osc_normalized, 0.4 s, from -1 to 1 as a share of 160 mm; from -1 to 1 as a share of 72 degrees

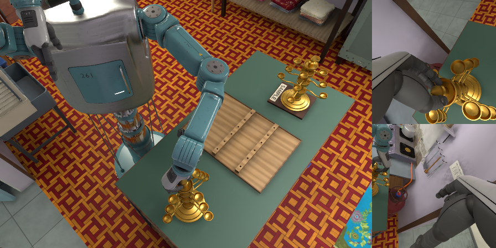R 286 -30 1455, 0 0 -100, 100 0 0, 72, tips 15 -12 123, 15 105 124, 6 43 74. L 543 248 1102, -12 35 -93, -31 88 37, 21, tips 16 -29 125, 24 -64 125, 6 -65 126. Base. Camera 865 263 1939, -54 3 -84, 15 99 -7

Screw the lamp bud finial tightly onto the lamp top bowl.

[0.000, 0.000, 0.000, 0.000, 0.000, 0.000, -0.50, 0.000, 0.000, 0.000, 0.000, 0.000, 0.000, 0.000, 0.000, 0.000, -0.013, 0.007, -0.002, 0.003, 0.004, -0.657, 0.87, 0.000, 0.000, 0.000, 0.000, 0.000, 0.000, 0.000, 0.000, 0.000, 0.000, 0.000, 0.000]
